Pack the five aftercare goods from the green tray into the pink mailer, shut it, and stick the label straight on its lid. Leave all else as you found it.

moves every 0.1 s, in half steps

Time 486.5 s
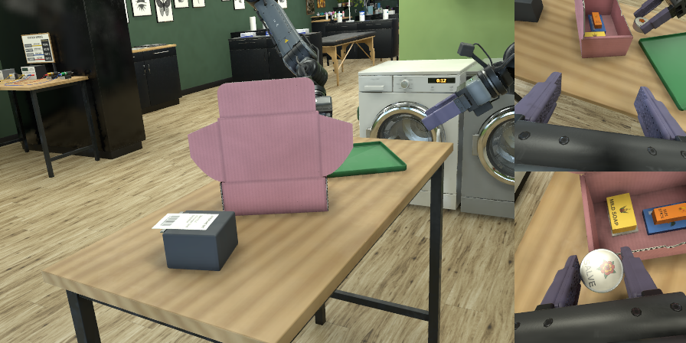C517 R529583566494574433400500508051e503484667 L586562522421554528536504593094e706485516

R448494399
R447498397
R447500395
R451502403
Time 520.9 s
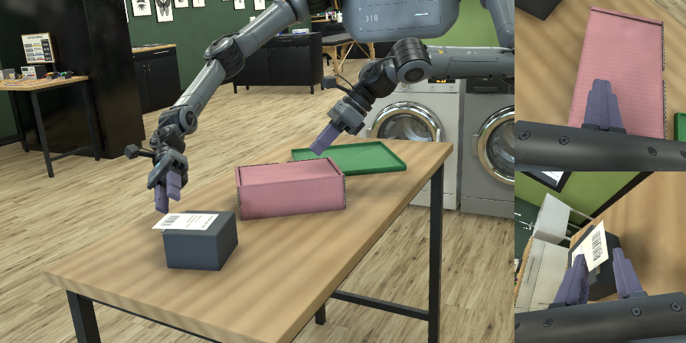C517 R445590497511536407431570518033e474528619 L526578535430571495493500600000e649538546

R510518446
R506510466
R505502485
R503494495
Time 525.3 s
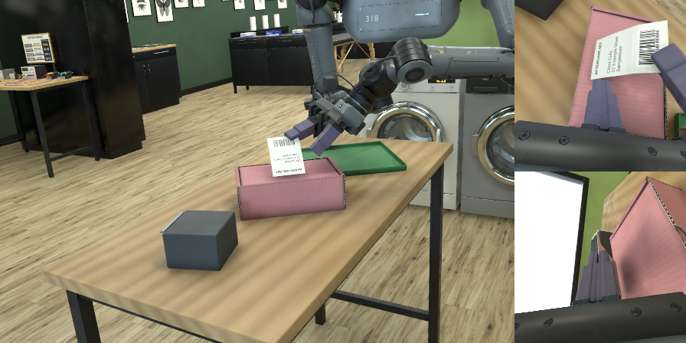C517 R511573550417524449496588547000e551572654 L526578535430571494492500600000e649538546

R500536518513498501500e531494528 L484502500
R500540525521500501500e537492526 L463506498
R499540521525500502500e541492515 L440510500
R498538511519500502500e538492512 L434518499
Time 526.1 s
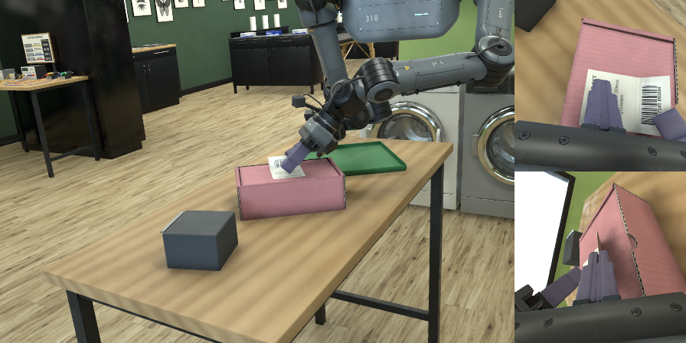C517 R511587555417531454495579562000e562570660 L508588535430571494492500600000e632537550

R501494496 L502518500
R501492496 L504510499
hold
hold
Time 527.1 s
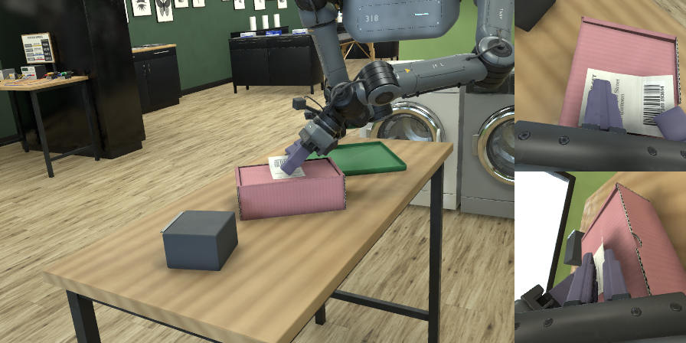C517 R511585555417531454495579561013e562570659 L508589535429570494492500600000e632538551

hold
hold
R501490512
R498480527e511494528
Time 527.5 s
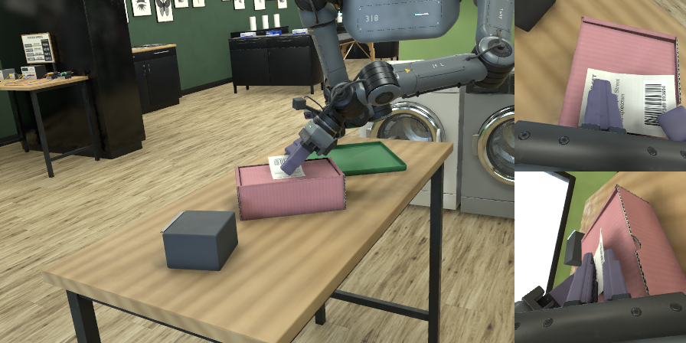C517 R511585556417531454495579562013e562569660 L508589535429570494492500600000e632538551

R498478533e514492534 L502500500
R498476533500500500540 L500488500
R499466539500500500540e509490539 L499476502
R497456548500500500540e515484548 L498474509
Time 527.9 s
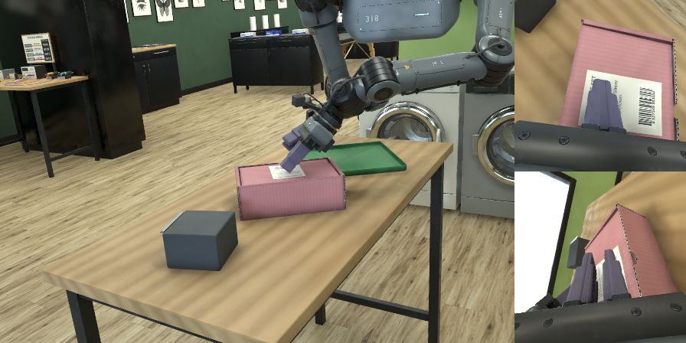C517 R510578564417531453495579562013e564568668 L508586535430571494492500600000e632537550

R496452554500500500540e510484551 L498488535
R496454554500500500540e515480548 L497502556
R496472536500500500539e515486531 L496520546
R498490511e509494510 L498530519
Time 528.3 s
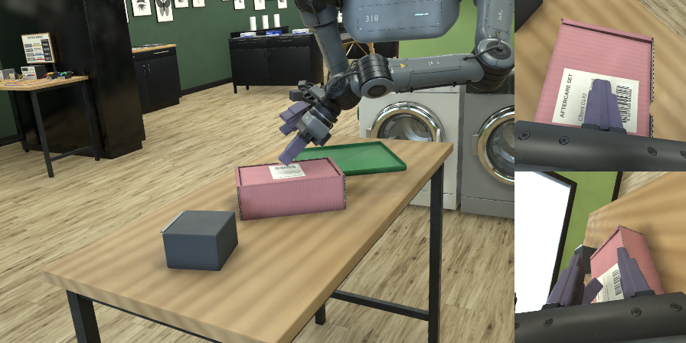C517 R510570575418532453495579562050e568564678 L507586544430571494492500600000e632539552

L500526502
L502514500
hold
L502510500
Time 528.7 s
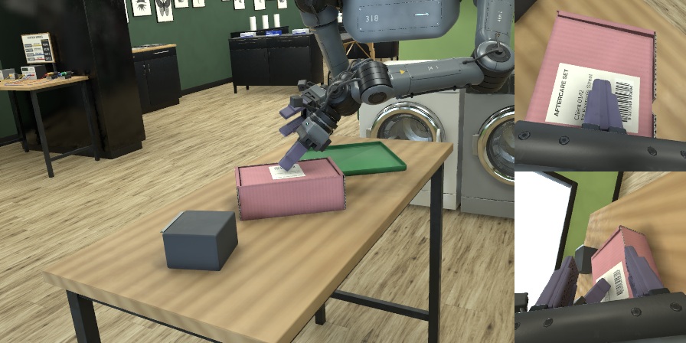C517 R509569574418532453495579561060e568564678 L507589544429570494492500600000e633541553

hold
hold
L502500500
L500486500
L500474502
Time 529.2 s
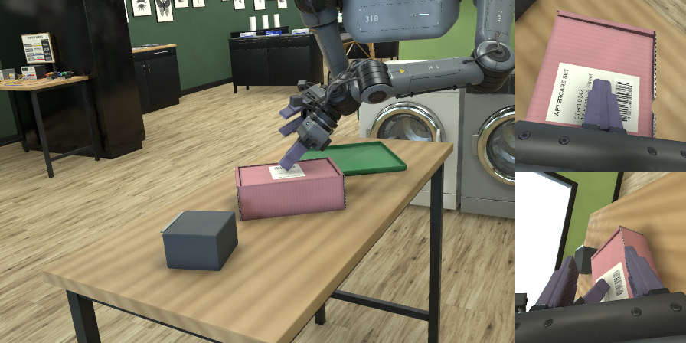C517 R509569574417532453495579562060e568564678 L507588544430571494492500600000e632540553

L498472509
L498486533
L495502557
L496522546
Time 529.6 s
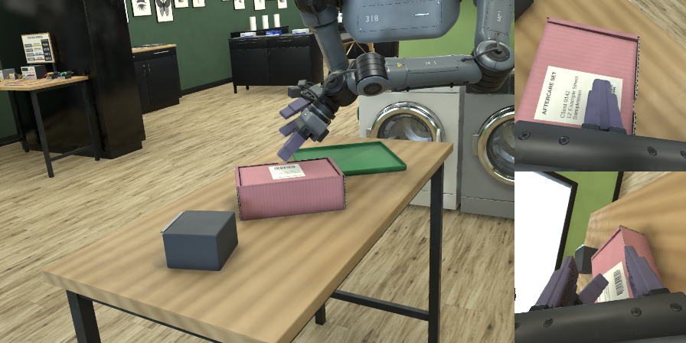C517 R510569574417531453495579561060e568564678 L507585551430571494492500600000e632541553

L499532521
L501526504
L502514500
hold
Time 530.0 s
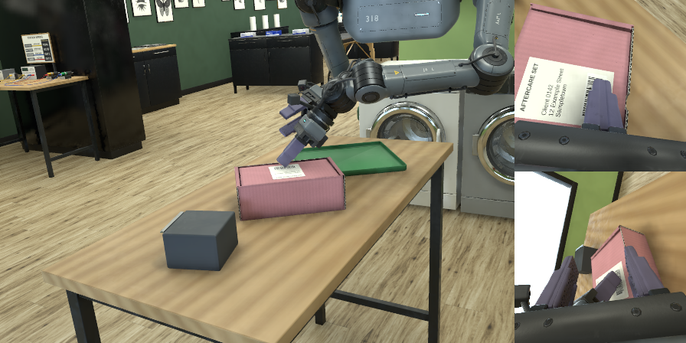C517 R510569574417532453495579561060e568564678 L506589554429571494492500600000e632542555

L502508500
hold
hold
L508470492502500500540e507498494
L518434479502500501540e515490484
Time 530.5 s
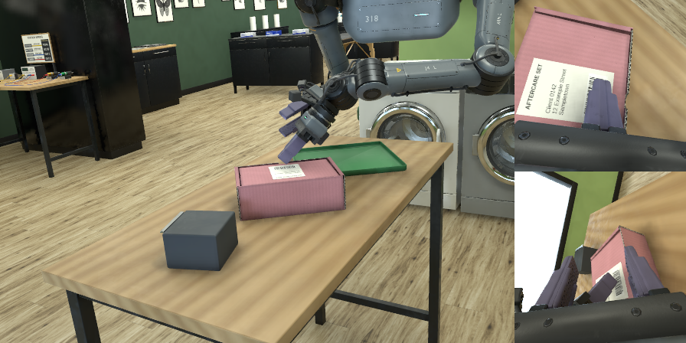C517 R509569574417532453495579562060e568564678 L508585553429570495492499600000e633543554

L535416455503500505540
L554422440506500507540
L574438454502500500540
L579458479494502493540
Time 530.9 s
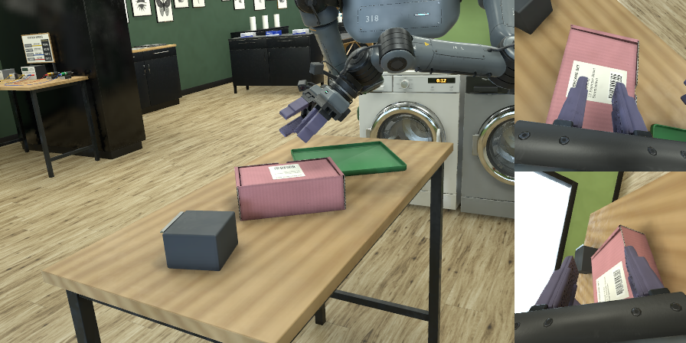C517 R510569574418532453495579561060e568564678 L521569543428569495492498600041e643538548

R499500502 L552478494494500493527
hold
hold
hold
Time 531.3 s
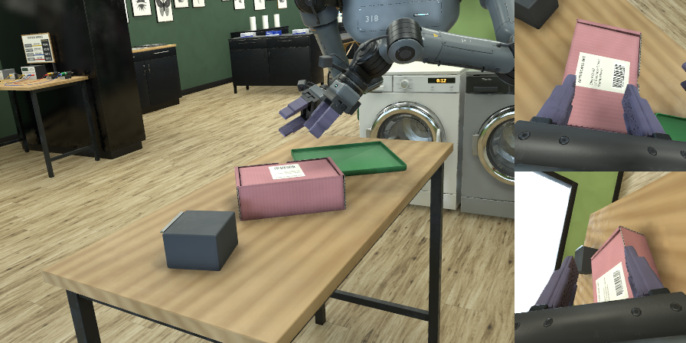C517 R509569574417531453495579561060e568564678 L525568543429571494491500600061e647537546

hold
hold
hold
hold
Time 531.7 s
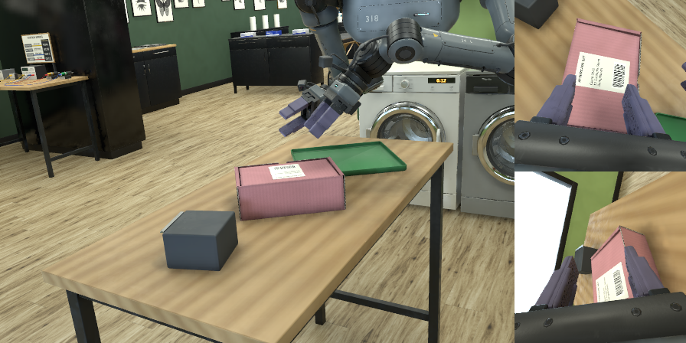C517 R509569574417532453495579561060e568564678 L525568543430571494492500600061e647537546

hold
hold
hold
hold
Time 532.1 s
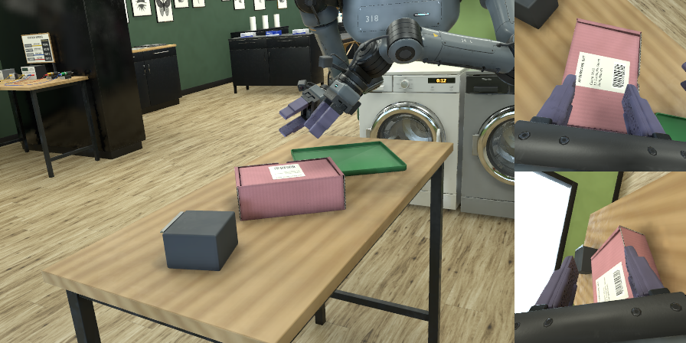C517 R509569574417532453495579561060e568564678 L525568543430571494492500600061e647537546

done
